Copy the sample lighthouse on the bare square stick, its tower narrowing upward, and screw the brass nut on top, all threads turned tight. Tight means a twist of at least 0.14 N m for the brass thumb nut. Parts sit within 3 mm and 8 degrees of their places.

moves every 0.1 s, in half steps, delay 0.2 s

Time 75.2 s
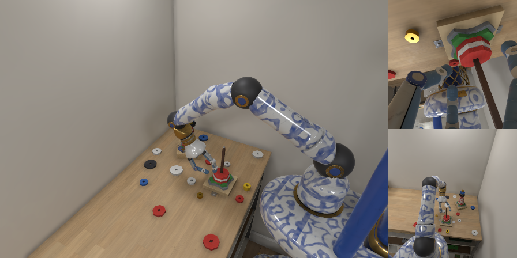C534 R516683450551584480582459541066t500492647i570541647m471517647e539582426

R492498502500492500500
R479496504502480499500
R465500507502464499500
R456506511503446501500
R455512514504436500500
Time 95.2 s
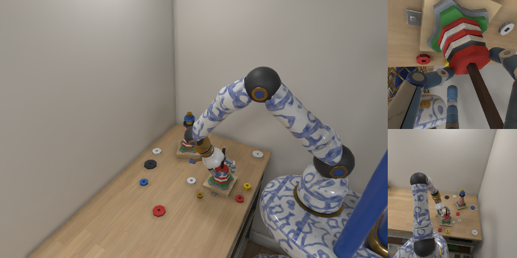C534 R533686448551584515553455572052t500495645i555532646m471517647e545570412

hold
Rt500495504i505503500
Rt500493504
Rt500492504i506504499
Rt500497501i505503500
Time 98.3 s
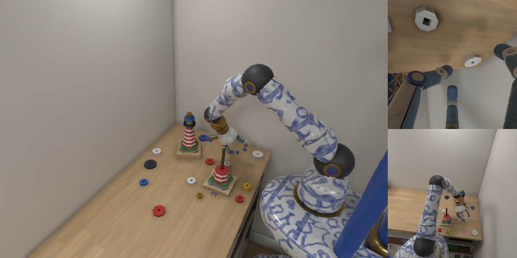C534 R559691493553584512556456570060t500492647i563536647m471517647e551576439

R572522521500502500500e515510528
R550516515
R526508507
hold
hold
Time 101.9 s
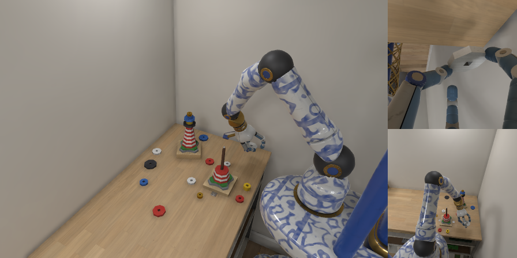C534 R567675480553584513554455571052t500491647i553528647m471517647e560561426

R436424436497496499500
R434426437498496496500
R431428437498496496500
R430434435
R432448438499498498500
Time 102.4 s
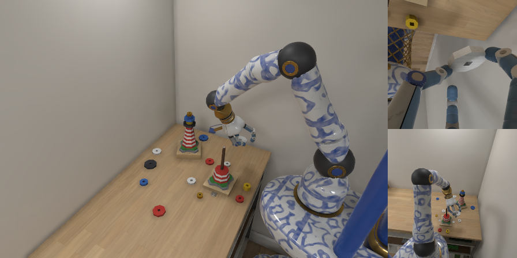C534 R549654463553584515550455574052t500491647i553528647m471517647e567553413

R435464444
R447482455
R463496467498500501500
R480502483
hold
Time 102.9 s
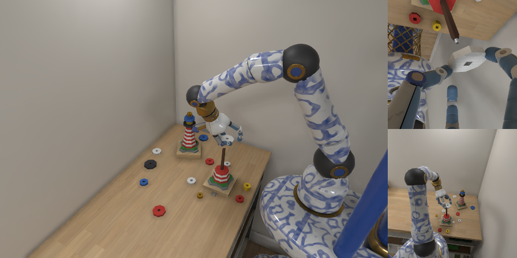C534 R534646449553583515548455575052t500491647i553528647m471517647e564553408

hold
hold
R499514503501506497500
R498526505503510496500
R499526503e486510512
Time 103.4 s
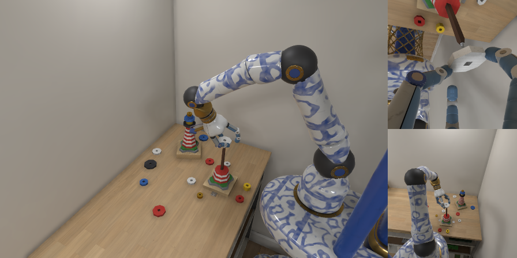C534 R533647449554583514550455574052t500491647i553528647m471517647e563555408

R500518500500502500500
R502518499
R500520500
R500520500
R500522500
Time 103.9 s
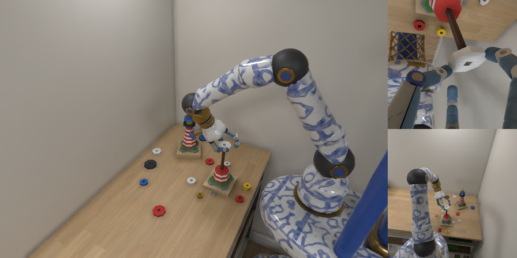C534 R533654449555582513551454573052t500491647i553528647m471517647e559557410

R500532500
R500544500
R500560500
R500574500
R500580500
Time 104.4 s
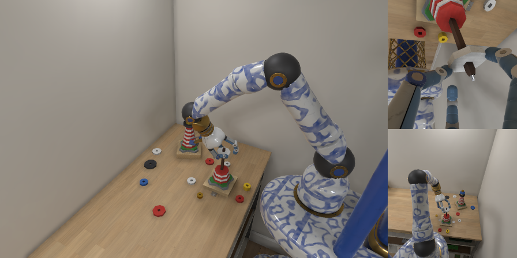C534 R533665449555582513551454572052t500491647i553528647m471517647e554561411

R500574500
R500558500
R500538500
R500520500
hold
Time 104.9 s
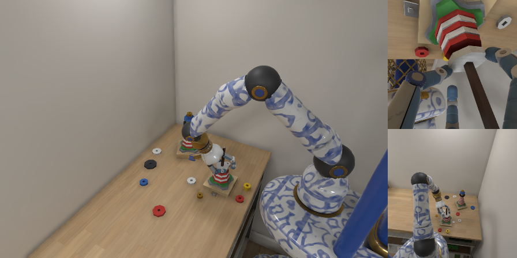C534 R533682449555582513551454572052t500492647i553528647m471517647e545570413

hold
hold
Rt500501500i505503500
Ri507504499
Ri508505499
Ri505503500
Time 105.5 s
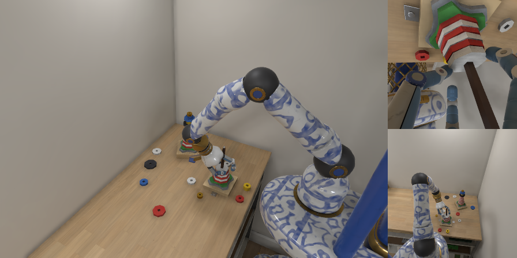C534 R533683449555583513551454573054t500492647i557530647m471517647e545570413

Rt500501499i501501500
Ri499499501
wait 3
R490484494t500500501
R479472486
R466478477500498500500
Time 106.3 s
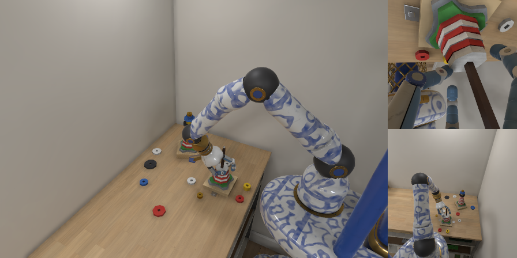C534 R533683449555583513551454573057t500492646i560532647m471517647e545570413

R455492469500494500500i500501500
R436502459500482500500t500500499i500502500
R419508447500468500500
R409516441501456502500i500502500
R403524440499448503500
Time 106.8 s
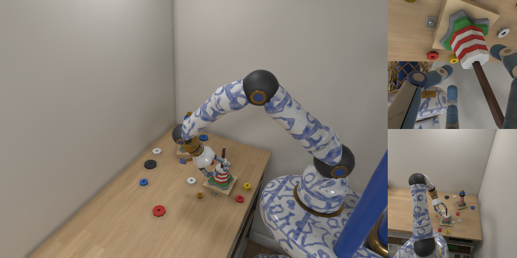C534 R520679441553583519544454577057t500492647i560533647m471517647e541573406

R403532440499444503500
R406538440499440503500
R408544440499440503500
R411546440499446503500
R412544444499456503500
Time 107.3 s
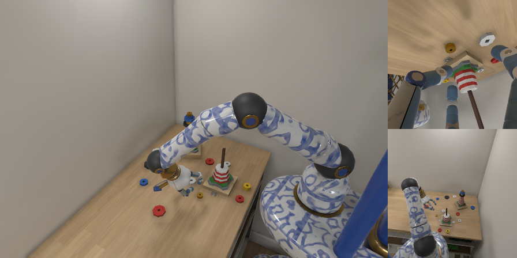C534 R493687425537583541501455589057t500492646i560534647m471517647e533586394

R419536447499468503500
R438526458499482503500
R456518471
R477508485
hold
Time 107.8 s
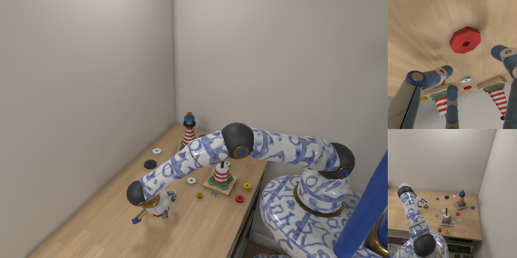C534 R473697411523584550475456586057t500492646i560534647m471517647e527603387

R500500500
R501500502500500500500
hold
R502502504
R511512512
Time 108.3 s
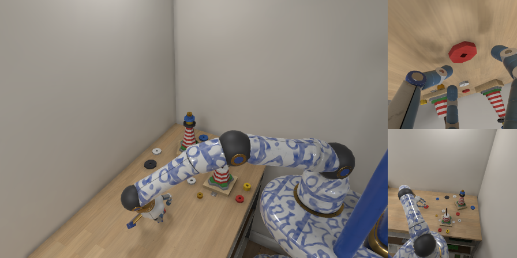C534 R471698410522584550475456586057t500492646i560534647m471517647e527604386

R518524522500502500500
R515532519
R507532510500502500500
R504520503
hold
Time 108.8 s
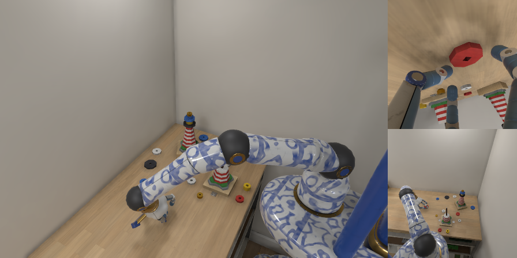C534 R474704413523584549476456586057t500492646i560534647m471517647e526605388

hold
Ri500500499
Ri496497500
Ri490494502
Ri490494501
Ri490494501
Ri491493500
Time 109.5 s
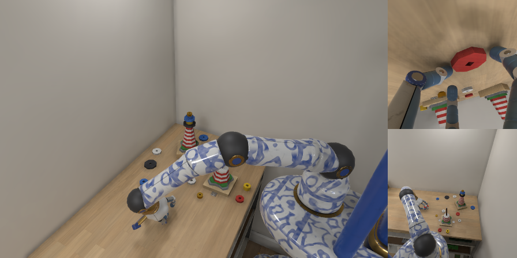C534 R474705414523584549476455586054t500492646i554532648m471517647e526606388

Ri491493500
Ri492492500
Rt500501500
Rt500502500
Rt500503500
Rt500504500
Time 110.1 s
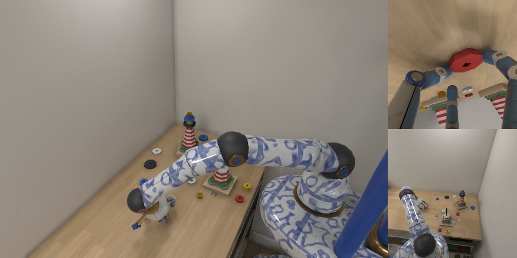C534 R474705414523584550476455586049t500491647i548528648m471517647e526606388

Ri494494499
hold
R501498502
R505482504500502500500
R513460507500504500500
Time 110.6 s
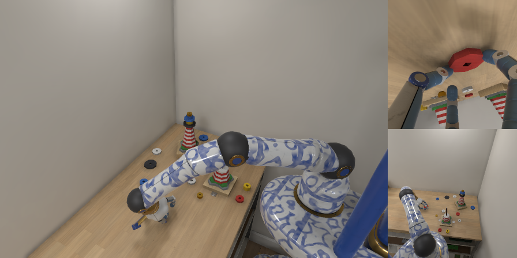C534 R474705413523584549476456586049t500493648i549527647m471517647e526606388

R530440514500510500500e518438518
R548428523500518500500e525424523
R563422530500526500500
R572420535499532498500
R574420538499534498500
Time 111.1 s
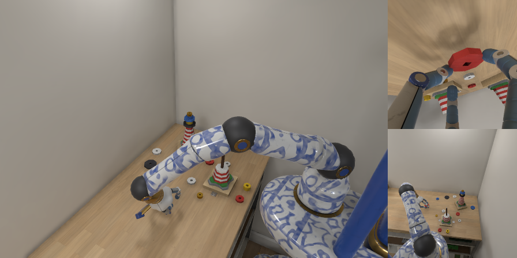C534 R482691417527584547485455588049t500492648i550527647m471517647e532588392

R573420541501538497500
R573420541501540497500
R573420541501540497500
R572420544498540496500
R571422546498538496500
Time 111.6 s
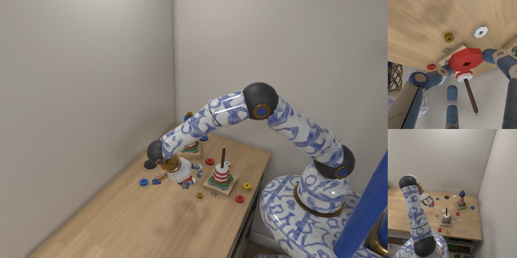C534 R502669428541584535515456588049t500492648i549527647m471517647e545569399

R573424550501536497500
R576430551501534497500
R574448552499528498500
R570466547499522498500
R556482539501516497500
